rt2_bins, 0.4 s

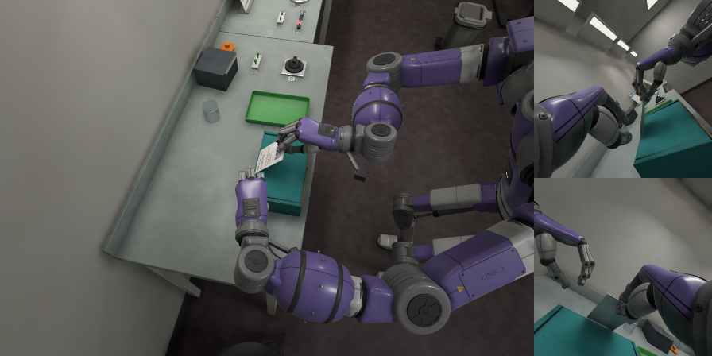R 608 78 155, 71 2 -71, 71 -4 71, 0, tips 15 41 125, 20 52 126, 4 53 125, -12 47 121. L 649 186 140, 18 -64 -74, -21 71 -67, 14, tips 15 -32 124, 21 -61 126, 4 -61 125, -13 -62 122. Base. Camera 551 501 765, 11 -48 -87, -98 -21 -1

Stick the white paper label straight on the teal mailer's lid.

0 124 128 125 128 128 128 255 128 128 128 128 128 128 128 128 128 128 128 128 128 128 128 128 128 128 219 128 128 128 128 128 128 128 128 128 128 128 128 128 128 128
